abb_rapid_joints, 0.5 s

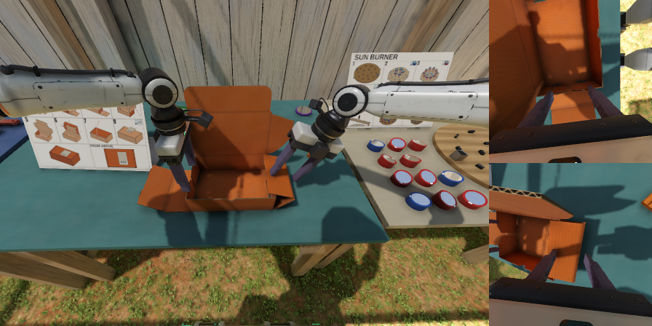R joints 101 41 -114 94 115 -57 42, 488 -125 77, -1 38 -92, 2 -92 -38, 70. L joints 101 35 -109 94 100 -78 -32, 480 164 87, -2 0 -100, -100 -2 2, 87. Torso joints 358. Base. Head 0 48. Camera 146 -1 505, 67 0 -74, 0 -100 0
T_ROB_R: MoveAbsJ [100.9,41.0,-113.9,94.0,114.9,-57.1,41.7], vmax, fine, tool0;
T_ROB_R: g_MoveTo 69.6;
T_ROB_L: MoveAbsJ [101.4,34.7,-108.9,94.5,99.8,-77.5,-31.5], vmax, fine, tool0;
T_ROB_L: g_MoveTo 87.2;
Set_torso [357.7];
Set_base [0.0,0.0,0.0];
Set_head [0.0,48.0];

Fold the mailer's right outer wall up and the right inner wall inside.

T_ROB_R: MoveAbsJ [88.9,49.2,-104.3,90.5,127.7,-53.3,22.5], vmax, fine, tool0;
T_ROB_L: MoveAbsJ [100.1,34.2,-109.5,93.4,99.8,-77.0,-32.4], vmax, fine, tool0;
T_ROB_L: g_MoveTo 88.0;
Set_base [0.0,0.1,0.0];
Set_head [-0.1,47.9];
